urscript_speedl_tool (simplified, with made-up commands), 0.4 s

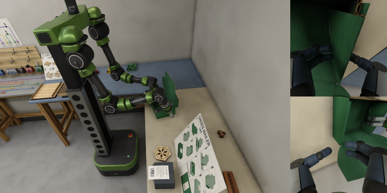R 94 865 879, 18 79 59, -40 -49 78, 30, tips 0 -24 129, 12 23 130, -12 23 131. L 26 967 1149, 26 96 1, -22 5 97, 25, tips 0 21 127, 12 -23 129, -12 -20 129. Base. Camera 992, -6 63 77, 100 10 0

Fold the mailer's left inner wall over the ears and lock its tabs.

right: speedl(in_tool([0.001, -0.001, -0.002, 0.00, 0.00, 0.00]), a=5)
right: rq_move(194)
right: set_thumb([0.000, 0.000, 0.000])
right: set_index([0.000, 0.000, 0.000])
right: set_middle([0.000, 0.000, 0.000])
left: speedl(in_tool([0.001, 0.007, 0.004, -0.10, 0.00, 0.00]), a=5)
left: rq_move(244)
left: set_thumb([0.000, -0.009, -0.003])
left: set_index([0.000, 0.007, -0.003])
left: set_middle([0.000, 0.008, -0.002])
set_base([0.000, 0.000, 0.000])
